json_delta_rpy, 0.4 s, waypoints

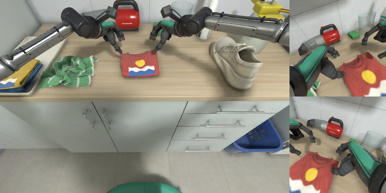R 678 -42 955, 9 48 -87, 97 14 18, 59, tips 15 10 124, 24 84 125, 7 84 125, -10 40 66, -21 39 60. L 671 106 954, 17 -39 -90, -98 -1 -18, 59, tips 15 -10 125, 24 -84 126, 6 -84 125, -10 -40 66, -21 -39 59. Base. Head 0 46. Camera 131 0 1293, 60 0 -80, 0 -100 0

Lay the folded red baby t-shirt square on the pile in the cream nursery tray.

{"right": {"position": {"x": 2.0, "y": 6.0, "z": 2.0}, "rotation": {"roll": 0.0, "pitch": 2.0, "yaw": 0.5}, "grip": 0.63, "thumb": {"thumb_x": 0.1, "thumb_y": -1.0, "thumb_z": 0.0}, "index": {"index_x": 0.0, "index_y": 0.7, "index_z": 0.0}, "middle": {"middle_x": 0.0, "middle_y": 0.8, "middle_z": 0.0}, "ring": {"ring_x": 0.0, "ring_y": 0.0, "ring_z": 0.1}, "little": {"little_x": 0.7, "little_y": 0.0, "little_z": -0.2}}, "left": {"position": {"x": 0.0, "y": -4.0, "z": 2.0}, "rotation": {"roll": 1.0, "pitch": 2.0, "yaw": -0.5}, "grip": 0.63, "thumb": {"thumb_x": 0.1, "thumb_y": 1.1, "thumb_z": 0.0}, "index": {"index_x": 0.0, "index_y": -0.7, "index_z": 0.0}, "middle": {"middle_x": 0.0, "middle_y": -0.8, "middle_z": 0.0}, "ring": {"ring_x": -0.1, "ring_y": -0.1, "ring_z": -0.5}, "little": {"little_x": 0.4, "little_y": 0.3, "little_z": -0.8}}, "base": {"forward": 0.2, "left": -0.1, "turn_left": 0.0}, "head": {"pan": 0.4, "tilt": -0.1}}
